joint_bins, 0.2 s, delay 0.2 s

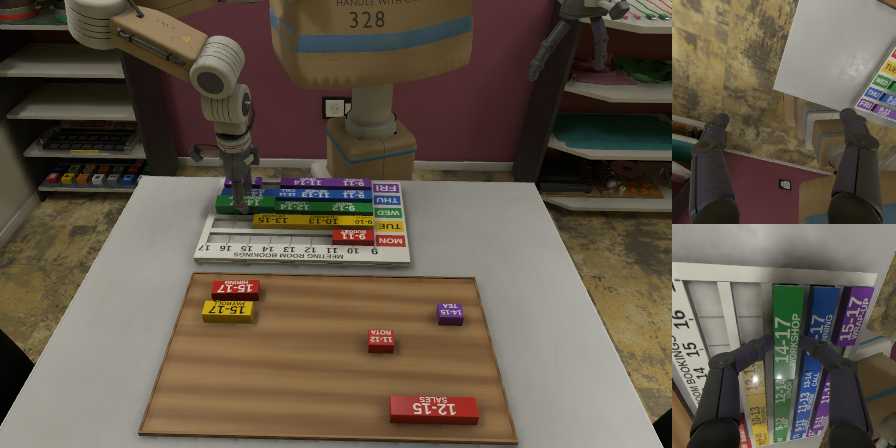R joints 95 67 -119 131 -71 -6 -8, 213 -362 46, -15 6 -99, -92 36 16, 24, tips 0 -18 145, 0 23 146. L joints 139 32 -115 117 -75 36 -99, 339 241 292, 0 0 -100, 0 -100 0, 126, tips 0 75 146, 0 -74 147. Torso joints 465. Base. Camera 1062 -472 661, -73 26 -63, 33 94 0

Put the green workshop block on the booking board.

126 127 128 126 129 127 126 18 128 127 129 128 128 128 128 128 128 128 128 128 128 255 128 128 128 128 128 128 128 128 128 128
